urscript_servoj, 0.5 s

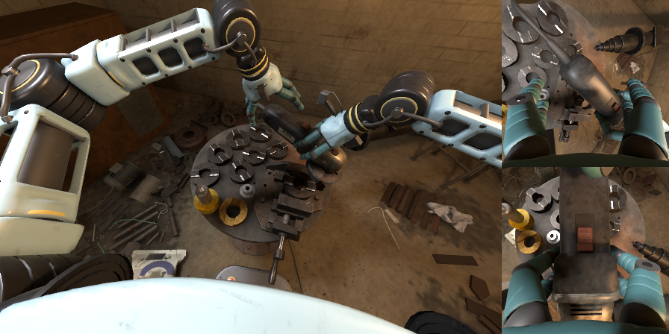R joints 96 57 -88 119 -88 62 -83, 482 -101 995, 31 44 -84, 82 -57 0, 55, tips 19 -36 130, 19 35 131, -19 41 131, -19 -41 131. L joints 101 30 -81 97 -89 76 -9, 524 8 1062, 32 -34 -88, 15 -90 41, 112, tips 19 66 131, 19 -66 131, -19 -66 131, -19 67 131. Torso joints 648. Base. Head 9 54. Camera 129 11 1338, 58 9 -81, 15 -99 0
servoj([1.6709, 1.0005, -1.5311, 2.0744, -1.5407, 1.0879, -1.4416]) # right
rq_move(130) # right
set_thumb([0.019, -0.036, 0.130]) # right
set_index([0.019, 0.035, 0.131]) # right
set_middle([-0.019, 0.041, 0.131]) # right
set_ring([-0.019, -0.041, 0.131]) # right
servoj([1.7594, 0.5262, -1.4214, 1.6921, -1.5548, 1.3334, -0.1524]) # left
rq_move(0) # left
set_thumb([0.019, 0.066, 0.131]) # left
set_index([0.019, -0.066, 0.131]) # left
set_middle([-0.019, -0.066, 0.131]) # left
set_ring([-0.019, 0.067, 0.131]) # left
set_torso([0.648])
set_base([0.000, 0.000, 0.0000])
set_head([0.1505, 0.9410])

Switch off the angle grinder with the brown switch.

servoj([1.6774, 1.0070, -1.5249, 2.0830, -1.5362, 1.0914, -1.4413]) # right
rq_move(164) # right
set_thumb([0.018, -0.009, 0.123]) # right
set_index([0.020, -0.006, 0.116]) # right
set_middle([-0.018, -0.003, 0.118]) # right
set_ring([-0.018, 0.002, 0.118]) # right
servoj([1.7305, 0.4924, -1.4369, 1.8163, -1.6372, 1.2572, -0.0635]) # left
set_thumb([0.019, 0.067, 0.131]) # left
set_middle([-0.019, -0.067, 0.131]) # left
set_base([0.000, 0.000, 0.0001])
